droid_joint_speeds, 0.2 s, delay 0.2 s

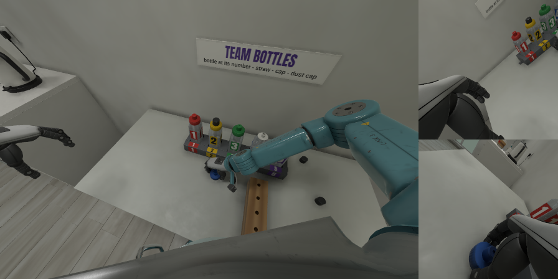R joints 79 35 -124 109 13 -35 75, 393 -87 18, 0 1 -100, 70 71 0, 48, tips 15 13 124, 21 76 125, 5 76 125. L joints 113 96 -103 125 88 -58 5, 397 373 293, 0 0 -100, -90 43 0, 85, tips 15 3 124, 21 -97 125, 4 -97 125. Torso joints 352. Base. Camera 127 -13 621, 61 -11 -78, -18 -98 0

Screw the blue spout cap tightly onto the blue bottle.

[0.07, 0.02, -0.01, 0.09, 0.06, -0.04, -0.02, 0.70, 0.003, 0.043, -0.013, -0.001, -0.032, -0.009, -0.002, -0.021, -0.003, 0.00, 0.00, 0.00, 0.00, 0.00, 0.00, 0.00, 0.12, 0.000, 0.000, 0.000, 0.000, 0.000, 0.000, 0.000, 0.000, 0.000, 0.000, 0.000, 0.000, 0.00]
